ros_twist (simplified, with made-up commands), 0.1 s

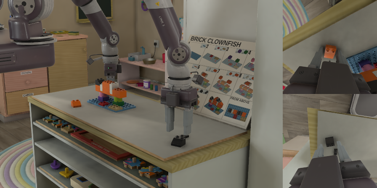R 358 -481 60, 0 0 -100, -30 95 0, 46. L 543 136 25, 0 0 -100, -61 -79 0, 46. Base. Camera -455 -1345 472, 60 76 -25, 79 -62 -1

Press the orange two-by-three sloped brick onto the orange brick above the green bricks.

right_twist: {linear: {x: 0.000, y: 0.000, z: 0.000}, angular: {x: 0.00, y: 0.00, z: 0.00}}
right_gripper: {position: 0.046}
left_twist: {linear: {x: 0.000, y: 0.000, z: 0.000}, angular: {x: 0.00, y: 0.00, z: 0.00}}
left_gripper: {position: 0.046}
cmd_vel: {linear: {x: 0.000, y: 0.000}, angular: {z: 0.00}}
